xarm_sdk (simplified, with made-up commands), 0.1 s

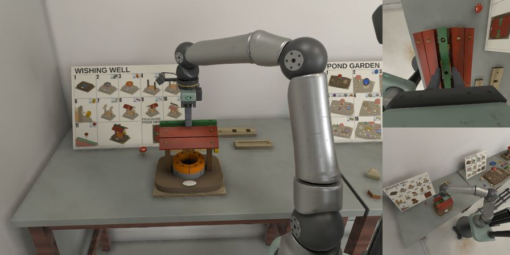R 490 -214 1143, 0 0 -100, 49 -87 1, 28. Camera 71 585 1611, 40 -78 -48, -89 -45 -1
arm.set_servo_cartesian([489.7, -214.4, 1143.4, 179.7, 0.0, 29.0])
arm.set_gripper_position(214)

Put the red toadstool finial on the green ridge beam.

arm.set_servo_cartesian([493.2, -214.9, 1158.5, 179.4, 0.0, 27.5])
